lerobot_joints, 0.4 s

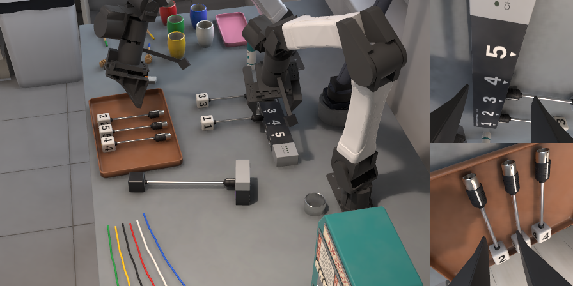R joints 22 32 78 44 79 25, 483 -72 65, 32 33 -89, -5 94 33, 35. L joints 64 -5 122 44 81 -30, 181 42 63, -1 -35 -94, 100 -8 2, 75. Camera 532 1309 1115, -13 -74 -66, -98 18 -2
{"right_j1.pos": 22.4, "right_j2.pos": 32.5, "right_j3.pos": 78.4, "right_j4.pos": 43.9, "right_j5.pos": 79.3, "right_j6.pos": 25.1, "right_grip.pos": 47, "left_j1.pos": 63.6, "left_j2.pos": -4.6, "left_j3.pos": 122.1, "left_j4.pos": 44.1, "left_j5.pos": 80.6, "left_j6.pos": -29.8, "left_grip.pos": 100}

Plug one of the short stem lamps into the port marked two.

{"right_j1.pos": 22.3, "right_j2.pos": 34.3, "right_j3.pos": 76.3, "right_j4.pos": 44.6, "right_j5.pos": 79.1, "right_j6.pos": 24.7, "right_grip.pos": 27, "left_j1.pos": 63.9, "left_j2.pos": -4.6, "left_j3.pos": 123.0, "left_j4.pos": 41.8, "left_j5.pos": 80.3, "left_j6.pos": -29.4, "left_grip.pos": 93}
